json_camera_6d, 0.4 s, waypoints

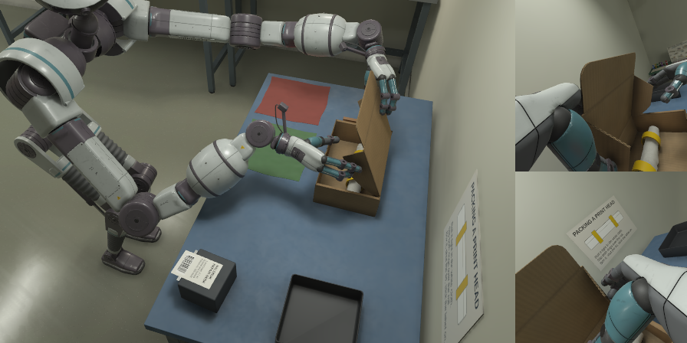R 252 -48 1273, 91 -1 41, 30 69 -66, 107, tips 21 -11 152, 30 127 154, 6 105 154. L 382 -206 1399, -3 97 26, -30 -26 92, 70, tips 21 -12 154, 29 -104 155, 6 -101 154. Base. Camera 1939, 0 -68 -74
{"right": {"position": [0.252, -0.048, 1.273], "rotation": [0.276, -0.722, -0.634, 0.297, 0.692, -0.658], "gripper": 0.107, "thumb": [0.021, -0.011, 0.152], "index": [0.030, 0.127, 0.154], "middle": [0.006, 0.105, 0.154]}, "left": {"position": [0.382, -0.206, 1.399], "rotation": [-0.952, 0.047, -0.303, -0.304, -0.255, 0.918], "gripper": 0.070, "thumb": [0.021, -0.012, 0.154], "index": [0.029, -0.104, 0.155], "middle": [0.006, -0.101, 0.154]}, "base": [0.000, 0.000, 0.000]}

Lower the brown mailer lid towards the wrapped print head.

{"right": {"position": [0.244, -0.040, 1.285], "rotation": [0.276, -0.723, -0.634, 0.299, 0.691, -0.658], "gripper": 0.105, "thumb": [0.021, -0.010, 0.152], "index": [0.030, 0.127, 0.154], "middle": [0.005, 0.103, 0.155]}, "left": {"position": [0.370, -0.196, 1.411], "rotation": [-0.966, 0.031, -0.257, -0.255, -0.294, 0.921], "gripper": 0.068, "thumb": [0.022, -0.013, 0.154], "index": [0.030, -0.102, 0.155], "middle": [0.006, -0.102, 0.154]}, "base": [0.000, 0.000, 0.000]}
